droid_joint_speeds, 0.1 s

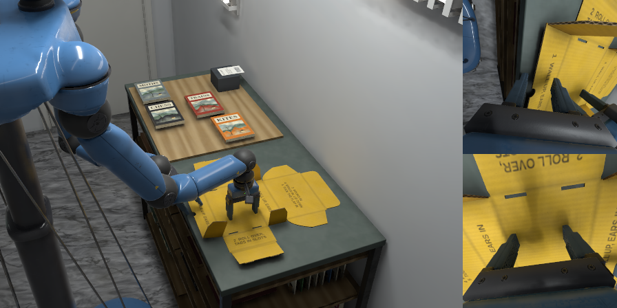R joints -20 22 66 0 -88 -71, 538 -54 16, 0 1 -100, -100 0 0, 82. L joints -44 -12 106 -20 -74 -43, 384 21 32, 47 1 -88, 88 0 47, 45. Torso joints 845. Base. Camera 30 -1215 1189, 30 75 -59, 93 -37 1

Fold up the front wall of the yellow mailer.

[0.04, 0.05, -0.14, 0.02, 0.09, -0.05, 0.12, 0.36, 0.34, 0.06, 0.44, -0.56, -0.63, 0.53, -0.001, -0.003, 0.002, 0.00]
